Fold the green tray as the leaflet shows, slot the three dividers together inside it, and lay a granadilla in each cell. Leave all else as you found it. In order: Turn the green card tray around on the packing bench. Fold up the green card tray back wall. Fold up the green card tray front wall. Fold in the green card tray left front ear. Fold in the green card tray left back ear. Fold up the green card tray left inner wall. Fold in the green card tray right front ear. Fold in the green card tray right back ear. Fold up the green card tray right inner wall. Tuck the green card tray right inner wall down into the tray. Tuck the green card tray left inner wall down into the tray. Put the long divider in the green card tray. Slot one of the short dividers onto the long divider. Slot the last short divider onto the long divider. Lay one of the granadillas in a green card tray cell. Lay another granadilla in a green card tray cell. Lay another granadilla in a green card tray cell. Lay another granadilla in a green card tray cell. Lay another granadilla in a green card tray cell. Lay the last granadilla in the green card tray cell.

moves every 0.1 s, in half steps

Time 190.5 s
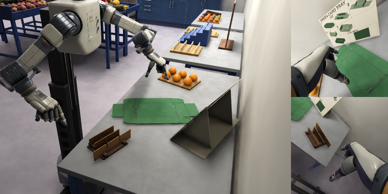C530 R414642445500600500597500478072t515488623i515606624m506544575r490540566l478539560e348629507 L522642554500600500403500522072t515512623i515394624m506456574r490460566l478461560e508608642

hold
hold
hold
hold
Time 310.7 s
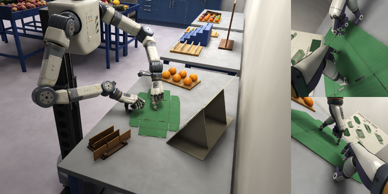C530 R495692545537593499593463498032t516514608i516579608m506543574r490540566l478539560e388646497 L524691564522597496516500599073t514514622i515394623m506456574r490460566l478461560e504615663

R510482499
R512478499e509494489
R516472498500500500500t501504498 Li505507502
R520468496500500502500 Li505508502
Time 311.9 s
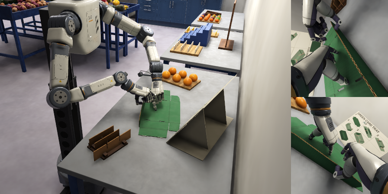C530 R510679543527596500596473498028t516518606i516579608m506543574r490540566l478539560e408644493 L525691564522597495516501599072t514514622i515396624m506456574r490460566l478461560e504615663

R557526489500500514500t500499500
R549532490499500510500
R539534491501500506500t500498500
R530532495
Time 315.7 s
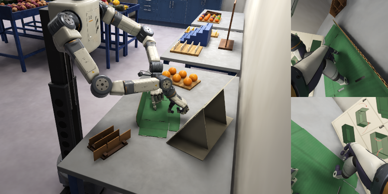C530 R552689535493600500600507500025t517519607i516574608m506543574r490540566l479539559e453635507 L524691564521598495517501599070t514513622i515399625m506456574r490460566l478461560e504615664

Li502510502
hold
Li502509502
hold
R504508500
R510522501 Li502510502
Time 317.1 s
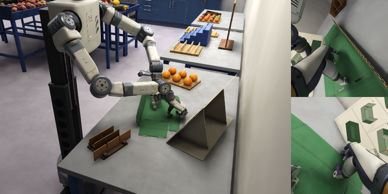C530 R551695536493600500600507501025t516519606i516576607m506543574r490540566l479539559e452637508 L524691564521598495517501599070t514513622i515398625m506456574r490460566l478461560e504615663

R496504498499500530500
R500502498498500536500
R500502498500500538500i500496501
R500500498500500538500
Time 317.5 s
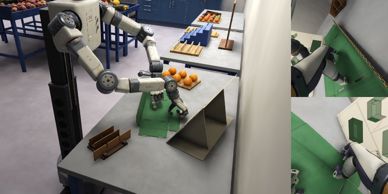C530 R550694536474597500597526501026t516519606i516577608m506543574r490540566l479539559e461632513 L524691564521598495517501599070t514513622i515398625m506456574r490460566l478461560e504615663

R500498498500500534500i501495501
R498496498i501494500
R496494496499500510500i501493499
R494488497
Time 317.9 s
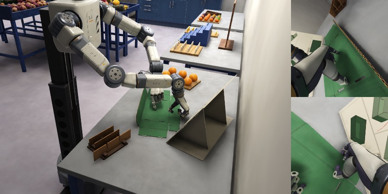C530 R550692536461592500592539501027t516519607i516579609m506543574r490540566l479539559e468627517 L524691563521598495517502599070t514513622i515398625m506456574r490460566l478461560e504615663

R492482497i501491498
R490476499500500500500i502490498e491500477
R484474500500500498500i502489497
R480468502500498496500i501494498
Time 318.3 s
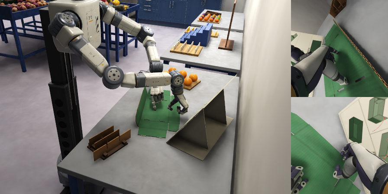C530 R548687536461592499592539501023t516519607i517570607m506543574r490540566l479539559e466627513 L524691563521598495517502599070t514513622i516398625m506456574r490460566l478461560e504615664

R476468501502500496500i499503500
R470470503501500494500i499505501
R460478505501500492500i499504501
R452486505501500490500i500502500
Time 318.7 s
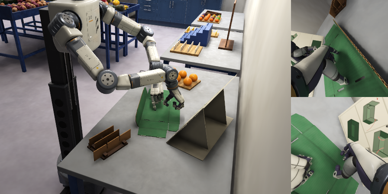C530 R542681537466594499594534501024t516519607i516573608m506543574r490540566l479539559e459630506 L524691563521598495517502599070t514513622i516398625m506456574r490460566l478461560e504615664

R448496504501500488500i500501500
R448508504500500486500
R450518506500500486500
R454526505501500488500
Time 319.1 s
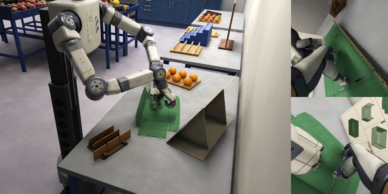C530 R531681538475597499597525501025t517519607i516574607m506543574r490540566l479539559e447635499 L524691563521598495517502599070t514513622i516398625m506456574r490460566l478461560e504615664

R460532505501500492500
R470534503
R482530502
R494518501
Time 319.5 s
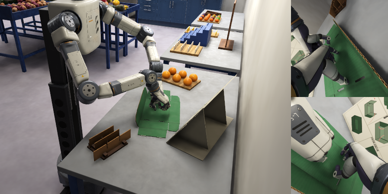C530 R525686539479598500598521501025t517519607i516574607m506543574r490540566l479539559e439639497 L524691563521598495517502599070t514513622i516398625m506456574r490460566l478461560e504615664

R500510498
R504504498500500500500 Li501510503
hold
Li501510502
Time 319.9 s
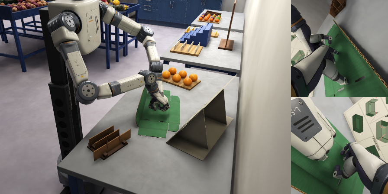C530 R524687539479598500598521501025t517519607i516574607m506543574r490540566l479539559e439639497 L524691563521598495517501599070t514512622i515399625m506456574r490460566l478461560e504615663

R504500500
R504490500
R504478498
R504464498
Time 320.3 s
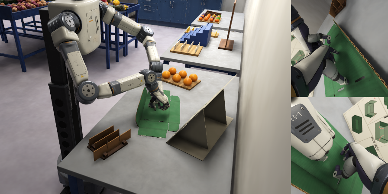C530 R524685539479598500598521501025t517519607i516574607m506543574r490540566l479539559e439639497 L524691563521598495517501598070t514513622i515398625m506456574r490460566l478461560e504615663

R508452497
R532442494500500496500e529478493
R561442491499500492500
R593460487501500488500
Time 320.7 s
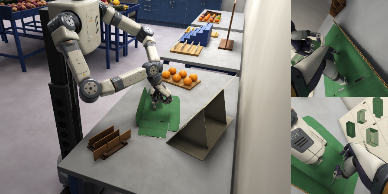C530 R529674538482598499598518501025t517519607i516574607m506543574r490540566l479539559e444635496 L524691563521598495517501598070t514513622i515398625m506456574r490460566l478461560e504615663

R609490485501500488500
R613518483500500486500
R603538484500500486500
R567564490501500490500
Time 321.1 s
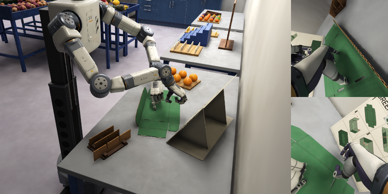C530 R550675536491600500600509501025t517519607i516574607m506543574r490540566l479539559e455632503 L524691563521598495517501598070t514513622i515398625m506456574r490460566l478461560e504615663

R532580494
R508580497
R502560498
R502534500
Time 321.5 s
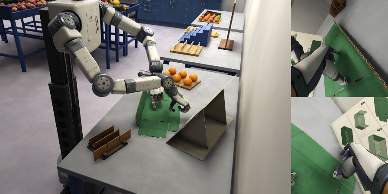C530 R554688535493600500600507501025t517519607i516574607m506543574r490540566l479539559e455634507 L524691563521598495517501598070t514513622i515398625m506456574r490460566l478461560e504615664

hold
hold
hold
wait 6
R504520496500494500500
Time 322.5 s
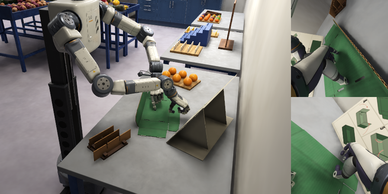C530 R553689535493600500600507501025t517519607i516574607m506543574r490540566l479539559e455635508 L524691563521598495517501598070t514513622i515398625m506456574r490460566l478461560e504615664

R501536492500488500500
R499544494500488500500
R500534496
R496522500
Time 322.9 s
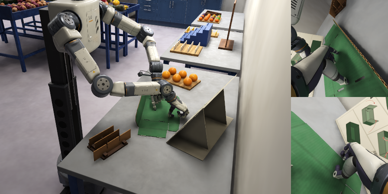C530 R553695534494600499600506508025t517519606i517574607m506543574r490540566l479539559e454636508 L524691563521598495517501598070t514513622i515398625m506456574r490460566l478461560e504615664

R488514501
R480512502
R478512501501500506500
R484510500500502516500
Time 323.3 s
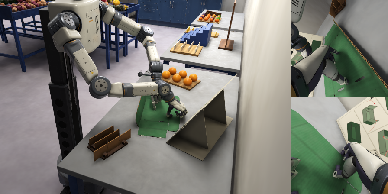C530 R550695535494600500600506508025t516520606i516576607m506543574r490540566l479539559e452637507 L524691563521598495517501599070t514512622i515398625m506456574r490460566l478461560e504615663

R494508499497502530500i500499501
R498506498496500539500t500504499i501494499m500500499r500500499l500500499
R498504498497500541500m500500498r500501498l500500498
R498502498498500538500m500500497
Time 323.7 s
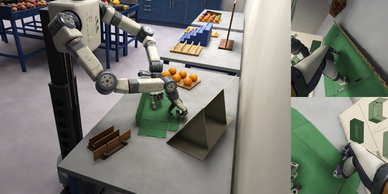C530 R550694535475597498597525507024t516522606i516578607m506543573r490540565l478539558e460632511 L524691563521598495517501599070t514512622i515398625m506456574r490460566l478461560e504615663

R498498498498500534500t500501500r500501498
R498494498499500524500i501493500l501500499
R498490498t500501500i501492500m500500499r500500498
R496486496t500502500i501491499m500500498l500501499
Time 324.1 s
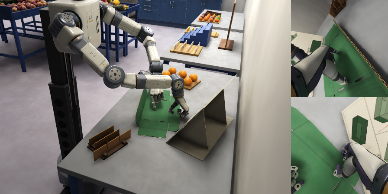C530 R550692535460592497592540506023t516523606i516580608m506543571r490541563l479539557e467626516 L524691563521598495517502598070t514513622i516398625m506456574r490460566l478461560e504615664

R494482497i501490498r500500498l500501499
R490478499500500500500t500502499i501489497l500500499e491498477
R486474502500500498500t501502499i502489497m500501499l500500499
R478470503500498496500t501502500i502488497m500501499r500500499
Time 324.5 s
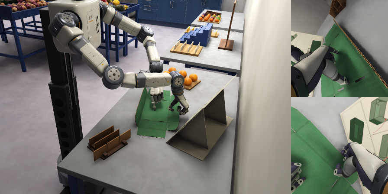C530 R548687535461592497592539506021t517526605i516579608m506544569r490541561l478540555e466626512 L524691563521598495518502598070t514512622i516398625m506456574r490460566l478461560e504615664

R470468503502498496500t500502500m500500498r500501499l500500499
R460470505502500496500t500502499i502487496m500500498r500501498l501500499 Li500510502
R450476506501500494500t500503499m500500498l501501498
R444490506501500492500t499492502i500499501m500500506r500499506l501499505 Li499510502
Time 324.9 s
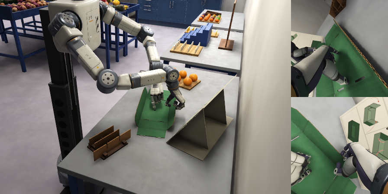C530 R542680536466594497594534506015t517528604i517572606m506544566r490542559l479540554e460629505 L524691563521598495518502598070t514512622i516398625m506456574r490460566l478461560e504615664

R442496507501500488500
R440510507501500488500m500500506
R440522507503500488500t500497500m500500503
R446530506503500490500
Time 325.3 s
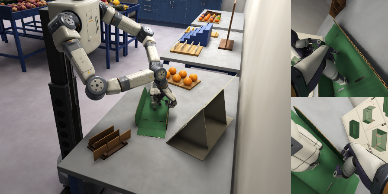C530 R532680537475597498597525507026t516520607i516577608m506544574r490541566l479539559e447634498 L524691563521598495518502598070t514512622i515398625m506456574r490460566l478461560e504615663

R456534505501500492500
R466538504i500496501
R474536503500500500500i500497501
R486526502
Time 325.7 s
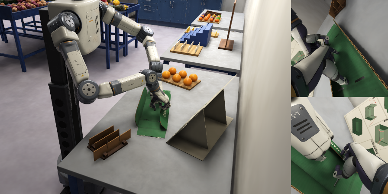C530 R525685538481598498598520507025t516519606i516575607m506544574r490541566l479539560e440637495 L524691563521598495518501598070t513512622i515398625m506456574r490460566l478461560e504615663

Ri500498501
hold
hold
R494506501t499495502i499503504
R494492501t499491510i499514517
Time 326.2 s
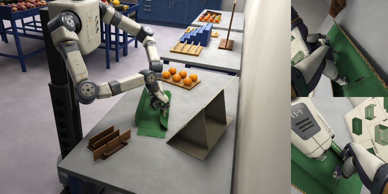C530 R525685538481598499598519507029t516517608i516577609m506544574r490541566l479539560e439638495 L524691563521598495518501598070t513512622i515398625m506456574r490460566l478461560e504615663

R494474499t499487515i499515518
R499462494500496504500i501508511
R510448481500486502500t498495505i502497503
R520444463500472502500i502493501
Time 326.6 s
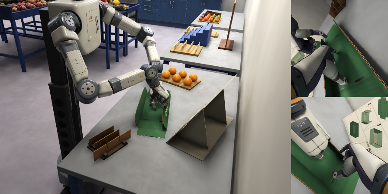C530 R525676536480598497597520512047t514506622i516592625m506544574r490541566l479539560e440635493 L524691563521598495518501598070t513512622i515398625m506456574r490460566l478461560e504615663

R526460445500458502500t500499500i501493500
R532484432500448502500
R536500429500444502500t499500500i499500498
R538502427500444500500i499502498
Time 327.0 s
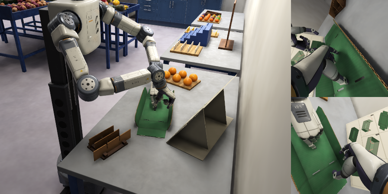C530 R530672524481598490587521545045t514505622i516586624m506544574r490541566l479539560e443627487 L524691563521598495518501598070t513512622i515398625m506456574r490460566l478461560e504615663

R536504429500444500500t499500500
R536504427500444500500
R536504429500444500500
R536504429500444500500
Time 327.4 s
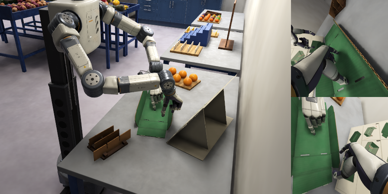C530 R537672510486598485565521573046t513505622i516588623m506544574r490541566l479539560e449621486 L524691563521598495518501598070t513512622i515398625m506456574r490460566l478461560e504615663

R534504430500442500500
R534506430500444500500
R529524440500452500500
R525544453498464500500
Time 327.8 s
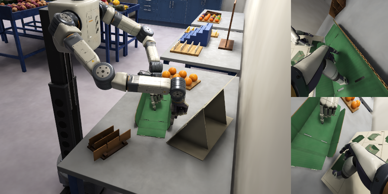C530 R542674498492598482536520591046t513505622i515588623m506544574r490541566l479539560e461614491 L524691563521598495518501598070t513512622i515398625m506456574r490460566l478461560e504615663

R515554472498478500500
R509548487
R504532496
hold
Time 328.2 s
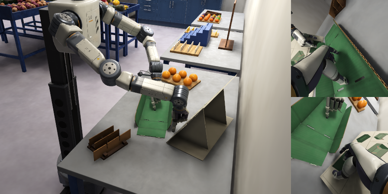C530 R544681495494598480530521593046t513505622i515588623m506544574r490541566l479539560e467613497 L524691563521598495518501598070t513512622i515398625m506456574r490460566l478461560e504615663

hold
hold
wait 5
R494520497500502500500
R481532496
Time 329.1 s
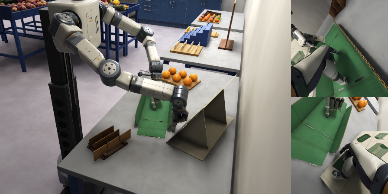C530 R543682495494598480530521593046t513505622i515588623m506544574r490541566l479539560e466614497 L524691563521598495518501598070t513512622i515398625m506456574r490460566l478461560e504615663

R462522498
R452496505
R444480517e423522440
R445476532i500500499e430514450
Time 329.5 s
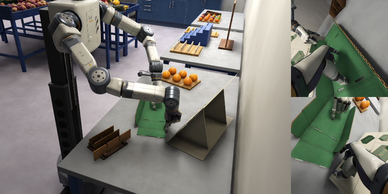C530 R534683496494598480531521593046t513505622i515588623m506544574r490541566l479539560e454619488 L524691563521598495518501598070t513512622i515398625m506456574r490460566l478461560e504615664

R456476551
R474480567502500502500
R493488575i500502500
R509496576
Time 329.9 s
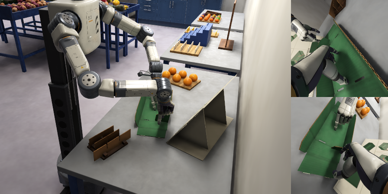C530 R527678508494598480531521593045t513505622i515587622m506544574r490541566l479539560e446622484 L524691563521598495518501598070t513512622i515398625m506456574r490460566l478461560e504615663

R524504568i500503500
R533508557 Li501511503
R537514542i500502500
R535512526
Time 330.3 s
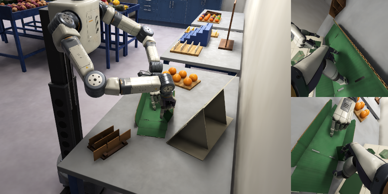C530 R531679520493598480531521593046t513505622i515589622m506544574r490541566l479539560e452623490 L524691563521598495518501598070t513512622i515398625m506456574r490460566l478461560e504615663

R519490508
R497464492t502500500
R465448474 Li500510502
R437452461
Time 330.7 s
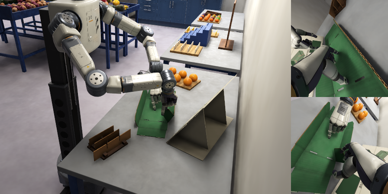C530 R531673520494598480531521593046t515505622i515589622m506544574r490541566l479539560e451622488 L524691563521598495518501598070t514512622i516398625m506456574r490460566l478461560e504615663

R414472451i500500501
R402496449i500499500
R395510448
R395512448
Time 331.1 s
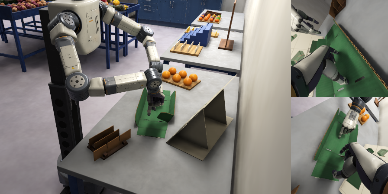C530 R512670510494598480531521593046t515505622i515588622m506544574r490541566l479539560e433620475 L524691563521598495518501598070t513512622i515398625m506456574r490460566l478461560e504615663

R396516450e393466448
R398524457
R407546476
R421568499
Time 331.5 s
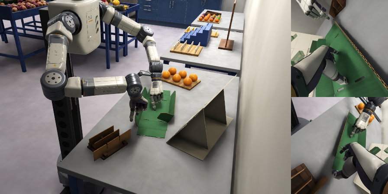C530 R491674502494598480531521593046t515505622i515588622m506544574r490541566l479539560e413614467 L524691563521598495518501598070t513512622i515398625m506456574r490460566l478461560e504615663

R457572507
R496558500
R536526494
R557500491
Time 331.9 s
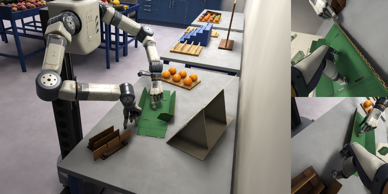C530 R487685503493598480531521593046t515505622i515588622m506544574r490541566l479539560e410616468 L524691563521598495518501598070t513512622i515398625m506456574r490460566l478461560e504615663

R570480500
R572476512
R566476535
R556480552 Li501510502
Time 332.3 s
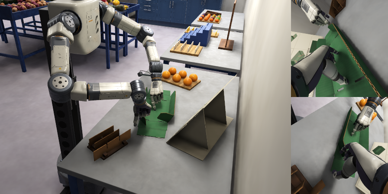C530 R499680505494598480531521593045t515505622i515587622m506544574r490541566l479539560e421620472 L524691563521598495518501598070t513512622i515398625m506456574r490460566l478461560e504615663

R540486568
R524494570
R508502570i500502500
R495510563
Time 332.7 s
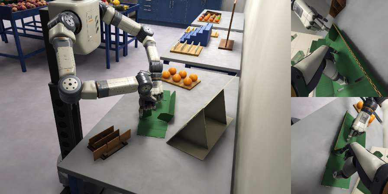C530 R504678518494598480531521593045t515505622i515587622m506544574r490541566l479539560e428624476 L524691563521598495518501598070t514512622i515398625m506456574r490460566l478461560e504615663

R486514550t498500500i499503500
R482510534
R493492513
R509468493t501500500i500501500
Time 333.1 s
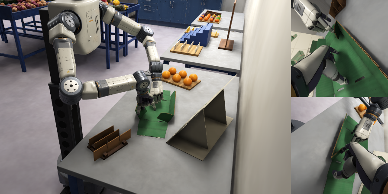C530 R501679526494598480531521593046t514505622i514589622m506544574r490541566l479539560e427626477 L524691563521598495518501598070t514512622i516398625m506456574r490460566l478461560e504615663

R521446475i501500500
R523438471
R516456478
Ri500499500
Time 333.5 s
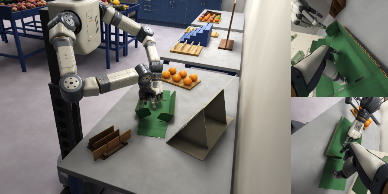C530 R504668522494598480531521593046t515505622i515589622m506544574r490541566l479539560e429622475 L524691563521598495518501598070t514512622i516398625m506456574r490460566l478461560e504615663

R504502498
hold
hold
hold
